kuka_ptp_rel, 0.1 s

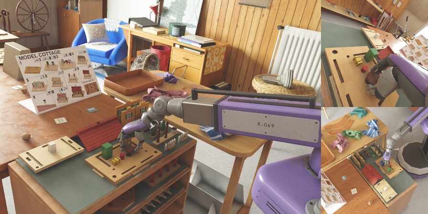R joints -28 76 99 26 -44 -40, 594 372 61, -2 4 -100, 58 82 2, 36, tips 14 21 122, 24 73 123, 6 72 123, -8 29 65, -17 31 56. Torso joints 653. Base. Camera -254 709 692, 80 -42 -43, -42 -90 10

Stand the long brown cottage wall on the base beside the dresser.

GRIP(44.5)
SET_thumb({thumb_x 0.0, thumb_y 1.3, thumb_z 0.0})
SET_ring({ring_x 0.0, ring_y -0.9, ring_z 1.1})
SET_little({little_x -0.1, little_y 1.0, little_z 4.1})
